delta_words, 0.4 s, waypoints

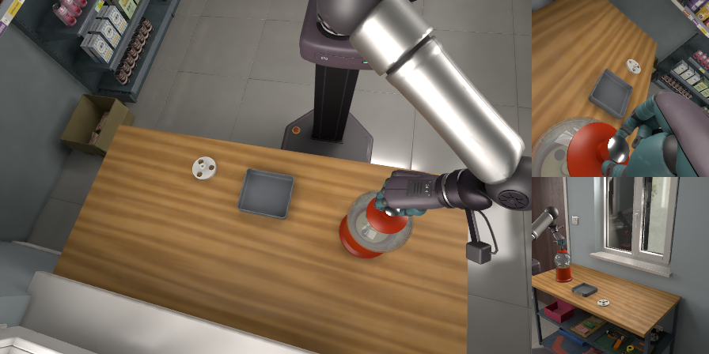R 186 623 144, 0 100 0, -96 0 27, 14, tips 16 26 124, 15 66 125, 7 44 73, -10 40 65, -21 39 58. Base. Camera 939, -13 93 35, 99 14 0

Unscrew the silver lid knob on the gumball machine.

R up 1 ccw 53 close 14t499505498i501493498m500500496r500500495l501500496
